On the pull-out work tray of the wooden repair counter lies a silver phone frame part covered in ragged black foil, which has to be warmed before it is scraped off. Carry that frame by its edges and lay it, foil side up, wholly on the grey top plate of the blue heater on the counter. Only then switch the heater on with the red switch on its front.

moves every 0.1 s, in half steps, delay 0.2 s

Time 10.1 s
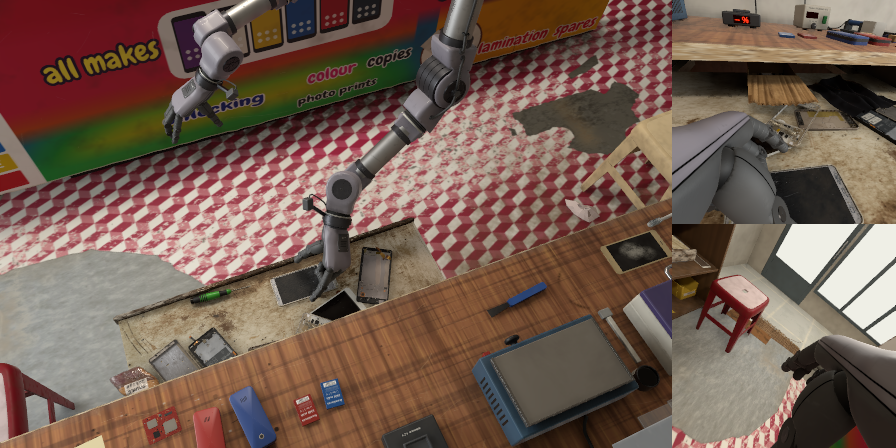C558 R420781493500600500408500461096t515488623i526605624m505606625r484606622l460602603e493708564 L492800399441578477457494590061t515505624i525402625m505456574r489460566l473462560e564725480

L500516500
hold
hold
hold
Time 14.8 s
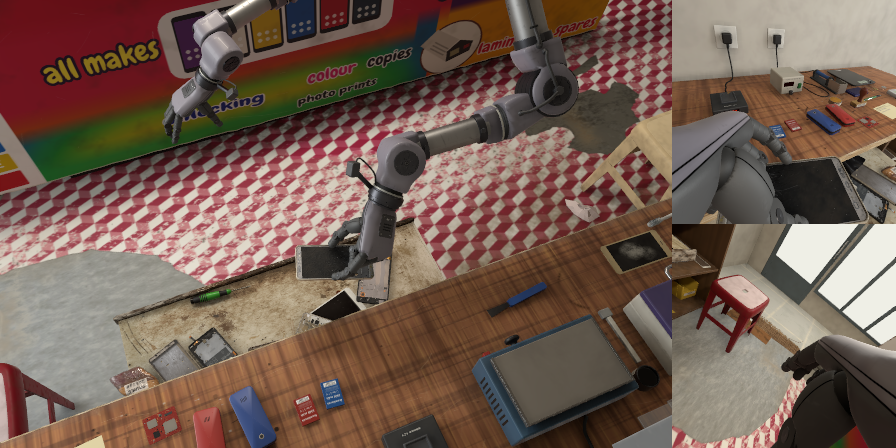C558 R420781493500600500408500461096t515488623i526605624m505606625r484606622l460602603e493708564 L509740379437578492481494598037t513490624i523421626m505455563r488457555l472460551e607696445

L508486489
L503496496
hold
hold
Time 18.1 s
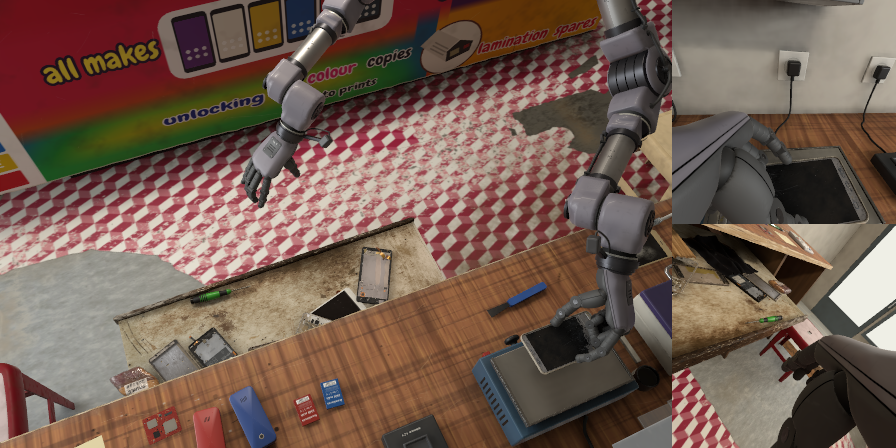C558 R473781450500600500426500432096t515488623i526605624m505606625r484606622l460602603e518708541 L607737338443577473450494587037t513490624i523421626m505455563r488457555l472460551e649695453

L507530477
L504524487
L503522496
L500518498500498500500
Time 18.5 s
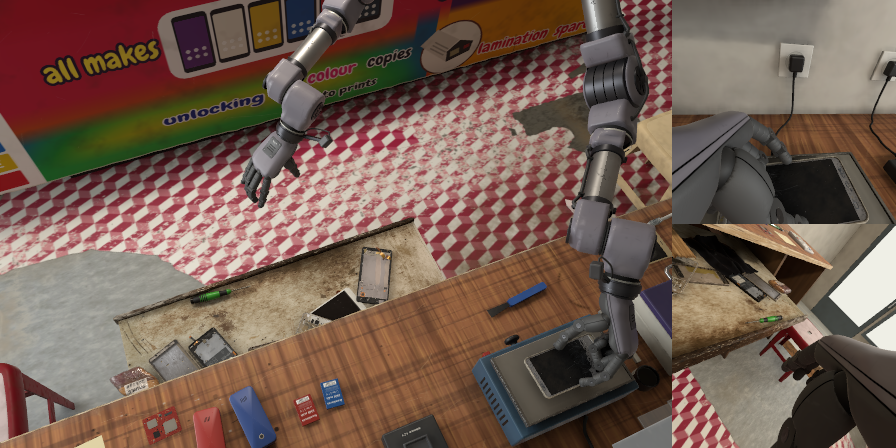C558 R473781450500600500426500432096t515488623i526605624m505606625r484606622l460602603e518708541 L609743331443578472450494586037t513490624i523421626m505455563r488457555l472460551e636696448

L500512500
hold
hold
hold
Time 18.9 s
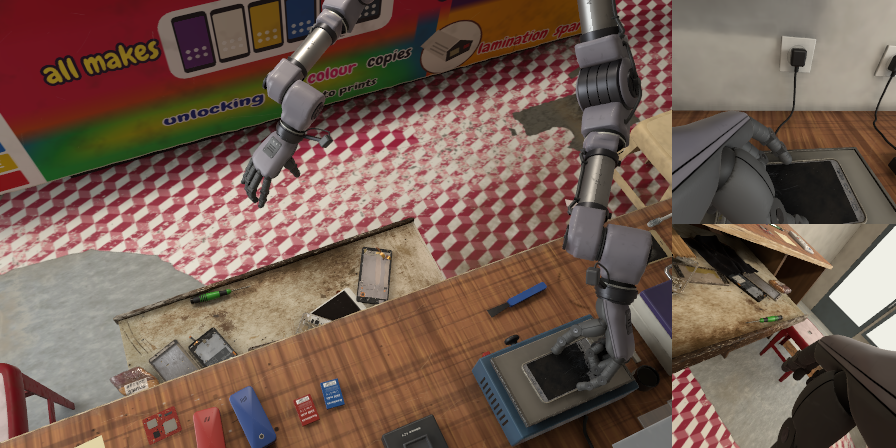C558 R473781450500600500426500432096t515488623i526605624m505606625r484606622l460602603e518708541 L609746331443578472449494586037t513490624i523421626m505455563r488457555l472460551e632696447

L500500500
L500498500t502486499i499513498m500500502r500501502l500501502
L500496500t502497500i500501500m500501507r500501505l500501504
L500496500t502504500i501492500m500501508r501504507l501502508
L500494500t501506500i501491500m500500506r500503507l501502506
L500490500i501491500m500500505r500501506l500501504
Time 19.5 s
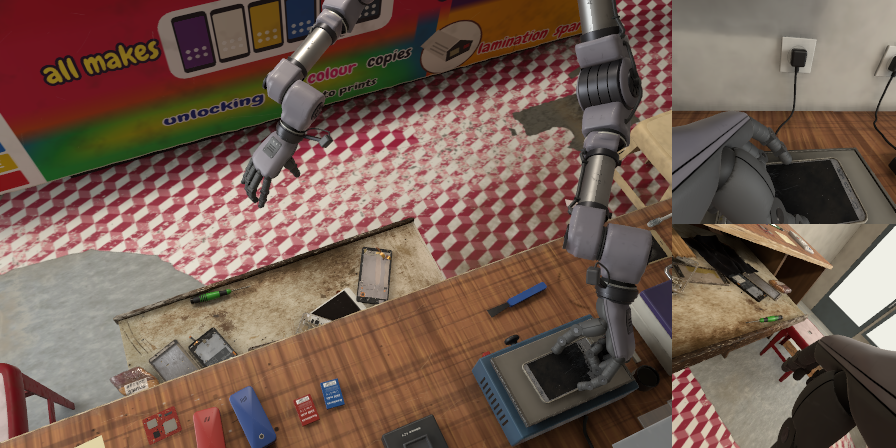C558 R473781450500600500426500432096t515488623i526605624m505606625r484606622l460602603e518708541 L609746331444578472449494586036t514490624i523420626m505456567r488458559l473461554e633696447

L500478500i500497500
L498466500500500498500t500501500l500500501
L487464506497500494500m500500501
L469470514492498487500
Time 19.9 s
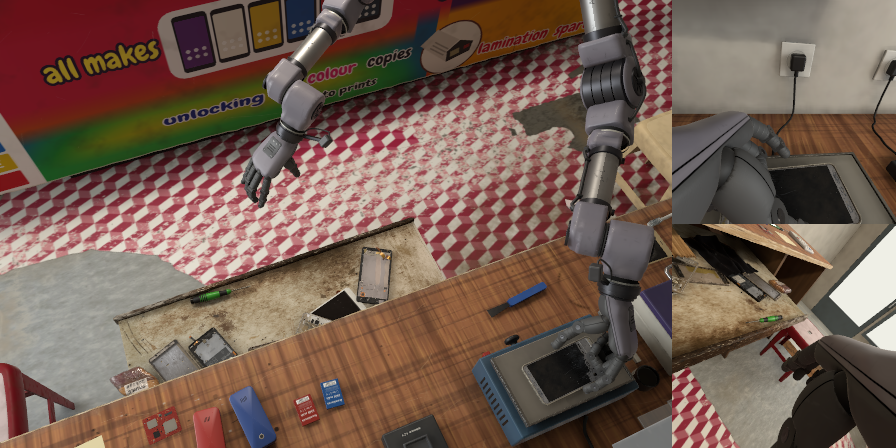C558 R473781450500600500426500432096t515488623i526605624m505606625r484606622l460602603e518708541 L609742331444578472449494586047t515496624i524411626m505457574r489460566l473462559e635696447

L448488523489496479500
L433498529485496476500
L423498532482498472500
L422500534482496468500
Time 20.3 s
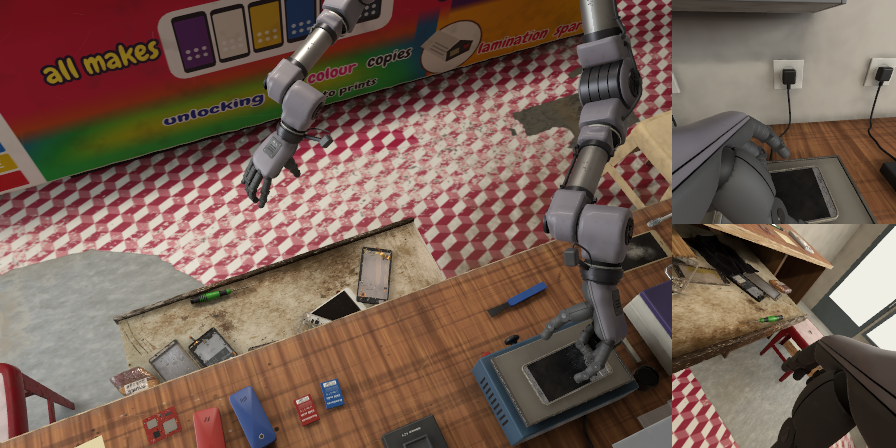C558 R473781450500600500426500432096t515488623i526605624m505606625r484606622l460602603e518708541 L601737334454582466447506585046t515496624i524412626m505457574r489460566l473463560e635699450

L422502534480496468500
L426508533480496468500
L437514532480496468500
L445522531480496468500
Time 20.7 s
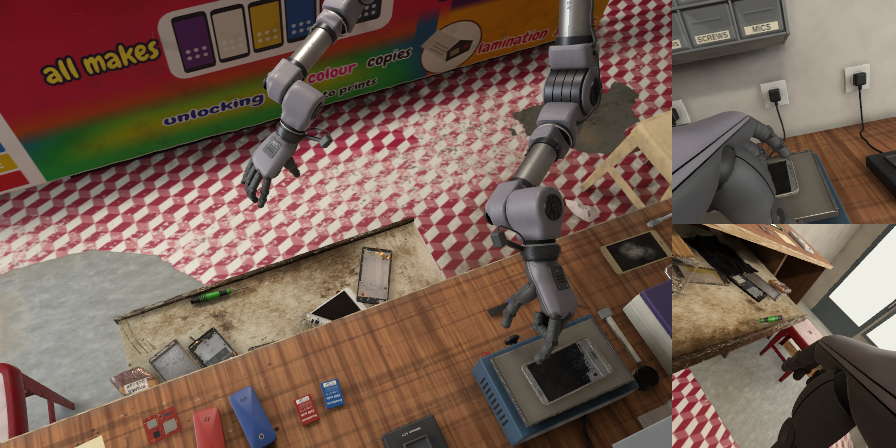C558 R473781450500600500426500432096t515488623i526605624m505606625r484606622l460602603e518708541 L586737341475585453449530581046t515496624i524412626m505457574r489460566l473463560e623709457

L465532525482496470500
L480534519485496474500
L492528513490498483500
L495520509493500489500
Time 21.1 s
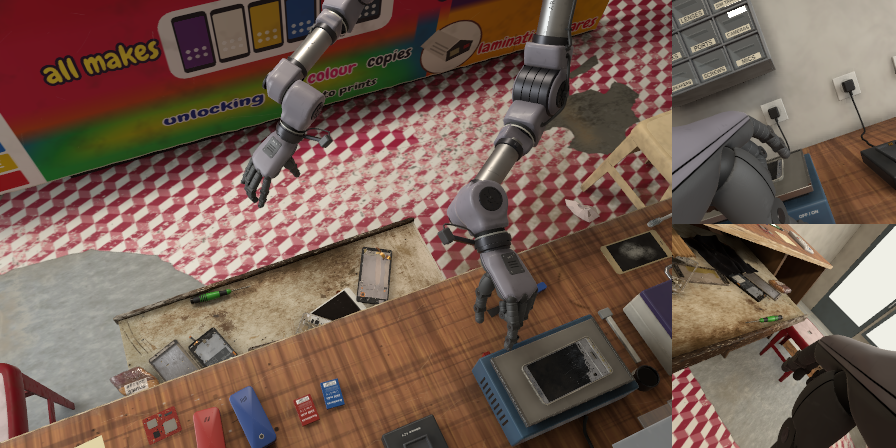C558 R473781450500600500426500432096t515488623i526605624m505606625r484606622l460602603e518708541 L577743347496581441456552573046t515496624i524412626m505457574r489460566l473463560e610714463

L499512504
L500504502500500498500
hold
hold
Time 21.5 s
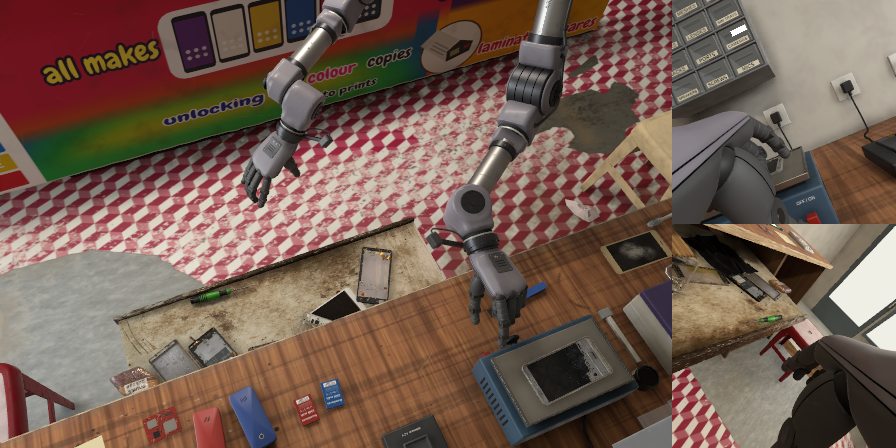C558 R473781450500600500426500432096t515488623i526605624m505606625r484606622l460602603e518708541 L576746348502578437459558570046t515496624i524412626m505457574r489460566l473463560e607715465

L504508487
L511516472
L515518462502502502500
L515520460
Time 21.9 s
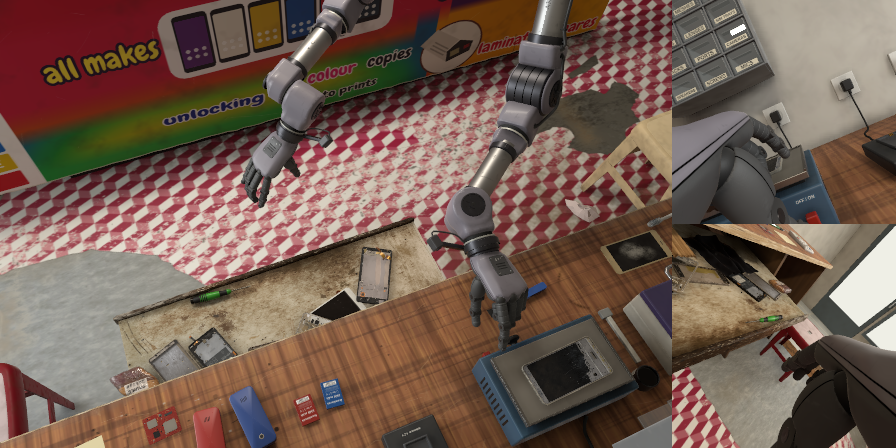C558 R473781450500600500426500432096t515488623i526605624m505606625r484606622l460602603e518708541 L577747347503578437460558571046t515496624i524412626m505457574r489460566l473463560e607714464

L512518468502502500500
L509516479502500500500
L506514487
L503516492
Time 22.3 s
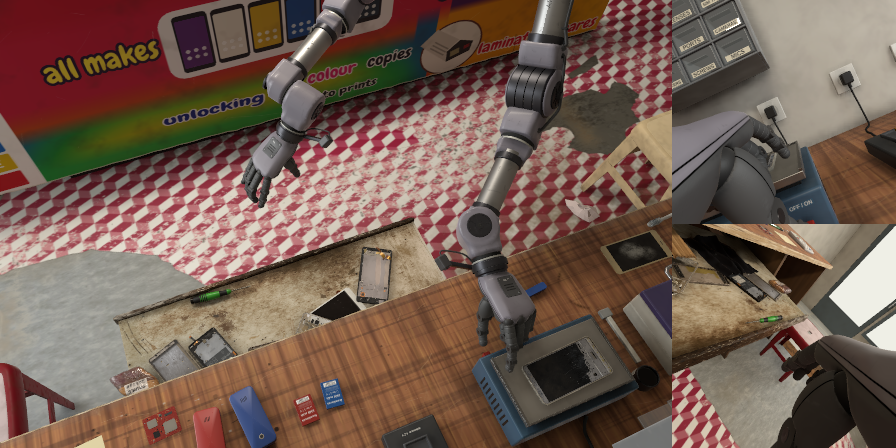C558 R473781450500600500426500432096t515488623i526605624m505606625r484606622l460602603e518708541 L579751339502579438460557572046t515496624i524412626m505457574r489460566l473463560e604709457

L501516496
L502514498
L502510500t500494500i499507500l500500499
Lt500493500i499510500m500500498r500500498l500500498
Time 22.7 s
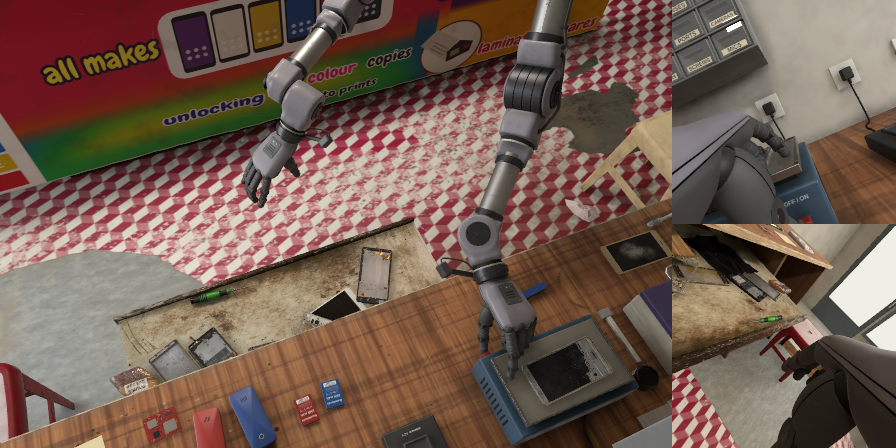C558 R473781450500600500426500432096t515488623i526605624m505606625r484606622l460602603e518708541 L580754337502579438460557572048t515496624i524410626m505457574r489460566l473463560e602706455

Lm500500497
Lt501494500r500500497l500499498
Lt501493500i499509501m500500498
L500508502t502484500r500499499
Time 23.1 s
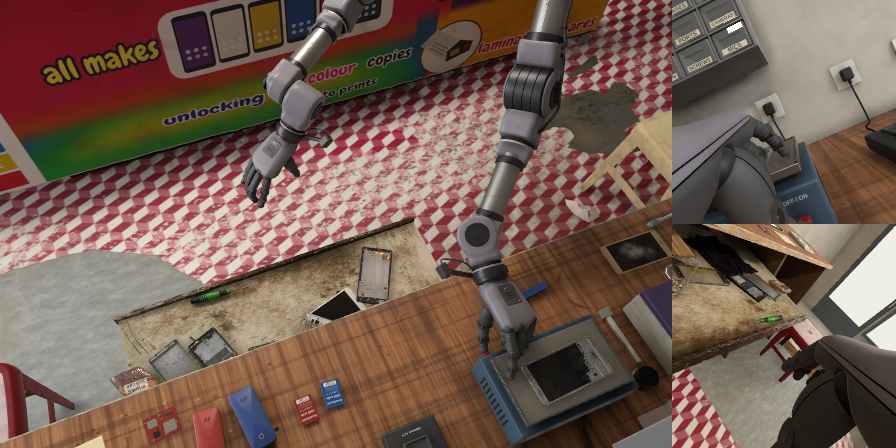C558 R473781450500600500426500432096t515488623i526605624m505606625r484606622l460602603e518708541 L580755337502578438460557571047t515496624i524410625m505456572r489460564l473463558e601706454

hold
hold
Lt502487500i499511500
Lt502488500i499512500
hold
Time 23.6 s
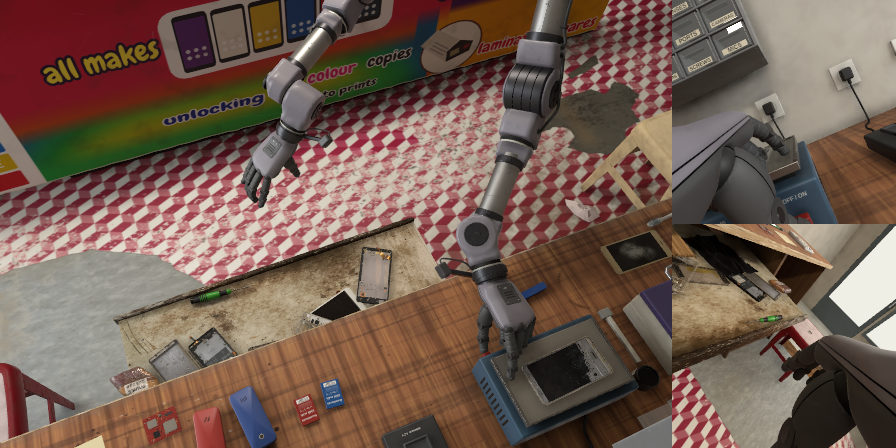C558 R473781450500600500426500432096t515488623i526605624m505606625r484606622l460602603e518708541 L580755338502578438460558571045t515493625i525408626m505456571r489459563l473462557e601706454

hold
hold
hold
L499492508t501495500i500505500
L496478517t500499500i500499500
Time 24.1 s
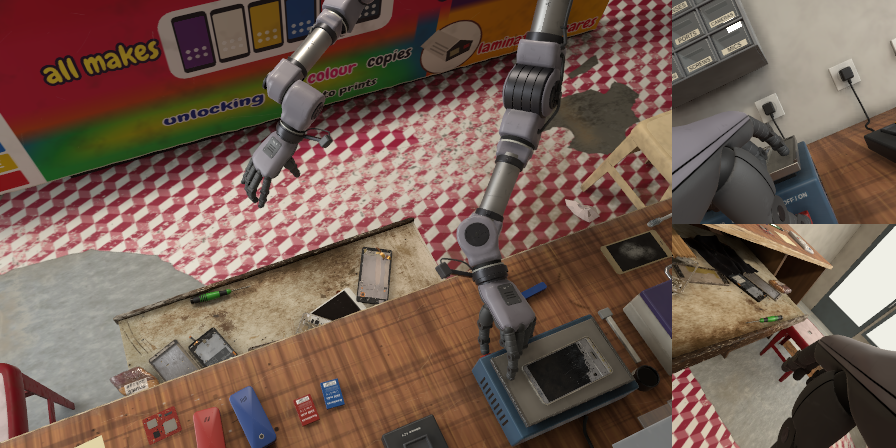C558 R473781450500600500426500432096t515488623i526605624m505606625r484606622l460602603e518708541 L580755337502578438460557571042t516490625i525409625m505456571r489459563l473462557e601706454

L490468530t499503500
L483460542t499510500i501494500m500500501r500500501l500500501
L477456557t499512500i500494500m500500502r500501502l500501502
L472452568t500514499i501492500m500500503r500501502
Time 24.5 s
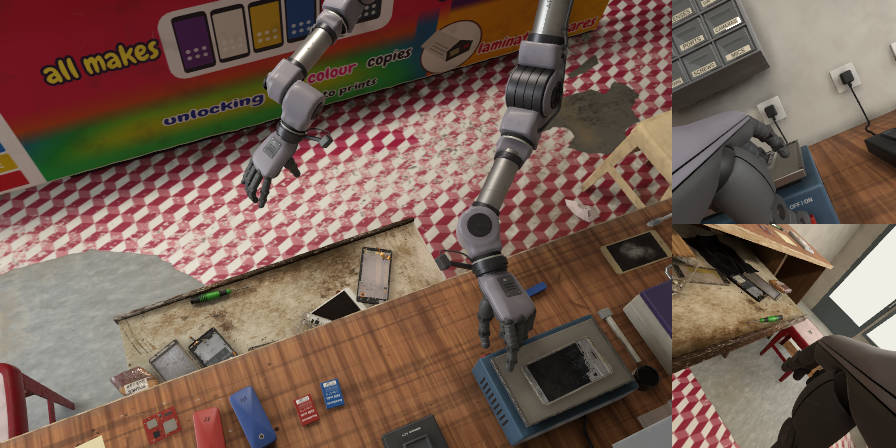C558 R473781450500600500426500432096t515488623i526605624m505606625r484606622l460602603e518708541 L579750341502579439460557572040t516488625i524410625m505456571r489459563l473462557e605710459

L471452574t500513499i501492500r500500502
L473450572500500500500i500496500l500500501
L476456564m500500501r500500501
L478462553
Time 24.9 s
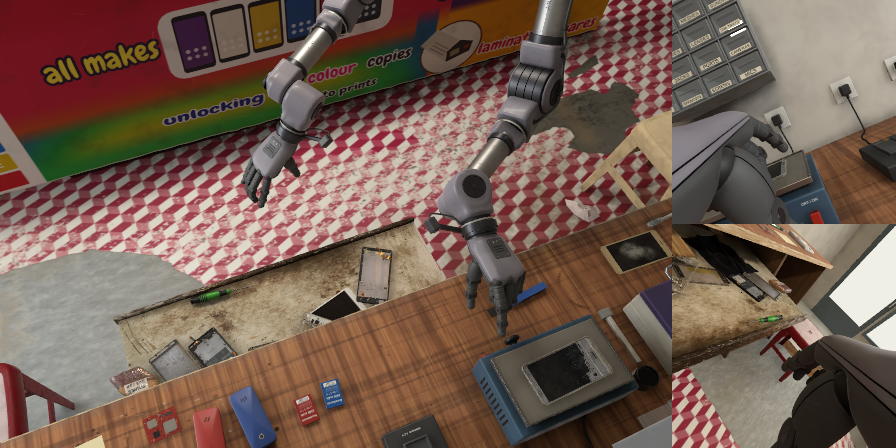C558 R473781450500600500426500432096t515488623i526605624m505606625r484606622l460602603e518708541 L573740355502579439460557572059t515503624i525401625m505457573r489460565l473463559e609718469

L483472538
L489482528
L496490513
L498498502
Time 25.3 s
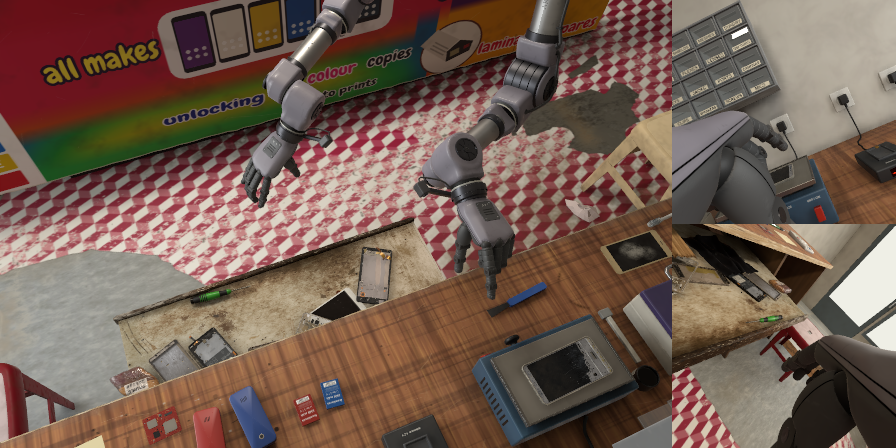C558 R473781450500600500426500432096t515488623i526605624m505606625r484606622l460602603e518708541 L569732367501579439460557572064t515508624i525400625m505457574r489460566l473462559e609722477

hold
hold
hold
hold
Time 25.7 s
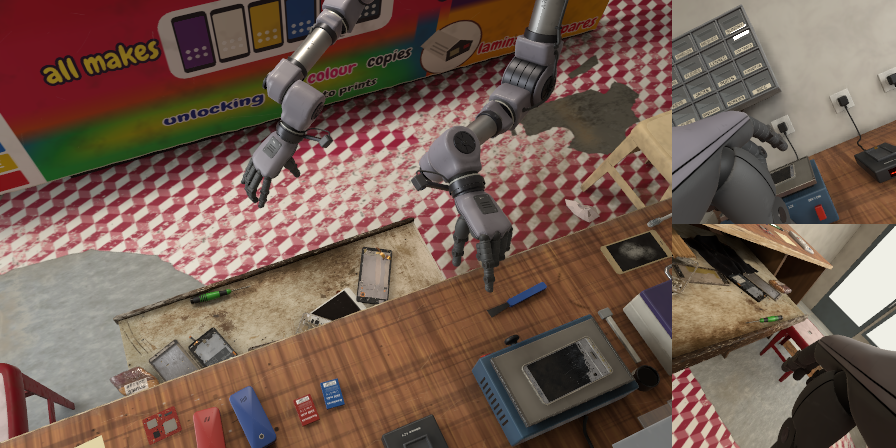C558 R473781450500600500426500432096t515488623i526605624m505606625r484606622l460602603e518708541 L568731369502579439460557572064t515508624i525400625m505457574r489460566l473462559e609722478

hold
hold
hold
hold
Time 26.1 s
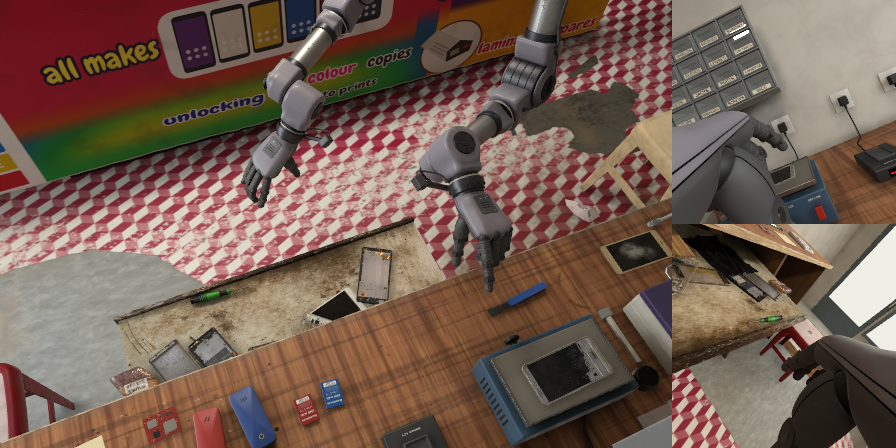C558 R473781450500600500426500432096t515488623i526605624m505606625r484606622l460602603e518708541 L568731369502579439460557572064t515508624i525400625m505457574r489460566l473462559e609722478

hold
hold
hold
hold
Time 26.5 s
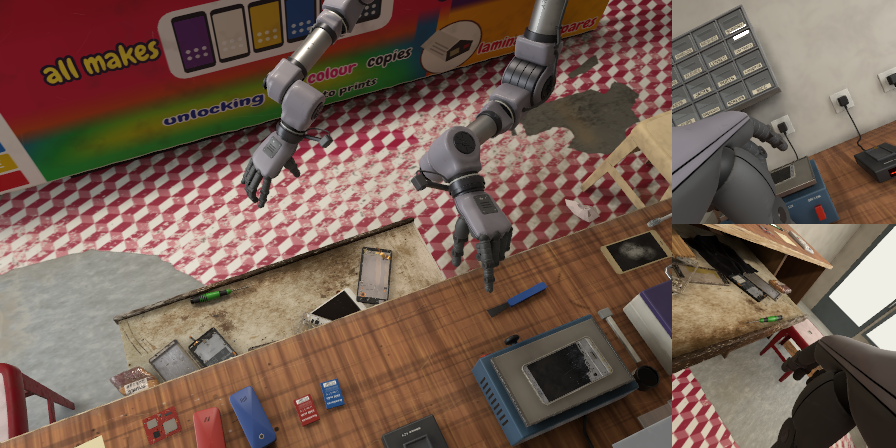C558 R473781450500600500426500432096t515488623i526605624m505606625r484606622l460602603e518708541 L568731369502579439460557572064t515508624i525400625m505457574r489460566l473462559e609722478

hold
hold
hold
hold
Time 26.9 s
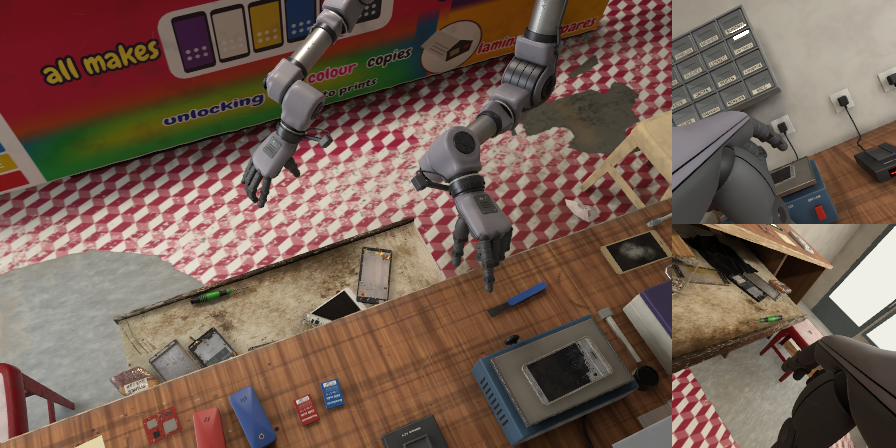C558 R473781450500600500426500432096t515488623i526605624m505606625r484606622l460602603e518708541 L568731369502579439460557572064t515508624i525400625m505457574r489460566l473462559e609722478

done
